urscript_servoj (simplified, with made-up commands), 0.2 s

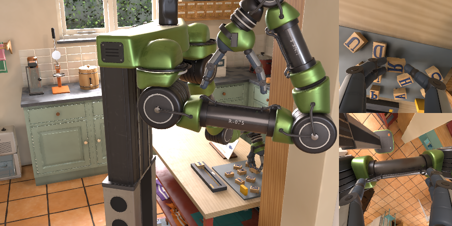R joints -1 78 129 -1 112 0, 264 -215 1559, 0 0 -100, 100 0 0, 126, tips 0 -75 146, 12 74 147, -12 74 147. L joints 68 24 61 35 -102 66, 326 659 882, -1 1 -100, 66 -75 -2, 36, tips 0 27 144, 12 -27 146, -12 -26 146. Torso joints 760. Base. Camera 342 -1084 1791, -26 91 -33, 96 27 -1
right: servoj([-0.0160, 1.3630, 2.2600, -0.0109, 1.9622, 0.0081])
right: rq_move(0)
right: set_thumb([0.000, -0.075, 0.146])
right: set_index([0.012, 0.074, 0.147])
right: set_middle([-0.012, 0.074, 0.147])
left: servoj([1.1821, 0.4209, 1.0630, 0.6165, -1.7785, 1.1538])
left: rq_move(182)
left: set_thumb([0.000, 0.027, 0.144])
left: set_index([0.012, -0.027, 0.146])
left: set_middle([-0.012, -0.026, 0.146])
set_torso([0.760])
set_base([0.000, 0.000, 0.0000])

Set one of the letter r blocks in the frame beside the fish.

left: servoj([1.3479, 0.2585, 1.3181, 0.6662, -1.7287, 1.3819])
left: rq_move(212)
left: set_thumb([0.000, 0.010, 0.139])
left: set_index([0.012, -0.011, 0.142])
left: set_middle([-0.012, -0.011, 0.142])
set_base([0.000, 0.000, -0.0002])
